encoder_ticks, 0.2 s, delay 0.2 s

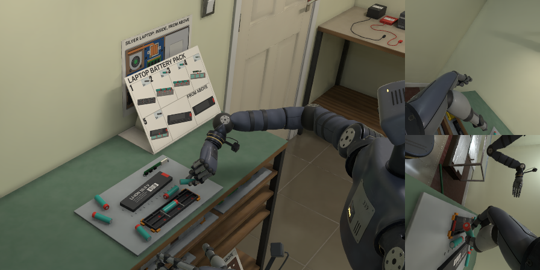R joints 26 70 -30 91 125 -57 -132, 543 -352 68, 71 22 -66, -30 95 0, 5, tips 16 32 124, 16 59 125, 7 45 63, -10 43 56, -22 42 51. L joints 20 17 9 133 35 -63 70, 550 204 315, 59 -79 -17, -80 -55 -23, 96, tips 15 12 123, 21 -106 124, 4 -106 125, -13 -107 122, -28 -104 102. Torso joints 630. Camera 554 959 1113, -2 -83 -55, -100 -1 7
2342,2850,1701,3088,3470,1404,551,5,16,32,124,16,59,125,7,45,63,-10,43,56,-22,42,51,2276,2237,2155,3559,2452,1328,2845,96,15,12,123,21,-106,124,4,-106,125,-13,-107,122,-28,-104,102,630

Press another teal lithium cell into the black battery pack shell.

2525,2723,1634,2915,3394,1109,501,0,16,46,119,18,46,120,7,45,63,-10,43,56,-22,42,51,2276,2237,2155,3559,2452,1329,2845,96,15,12,123,21,-106,124,4,-106,125,-13,-107,122,-28,-104,102,631
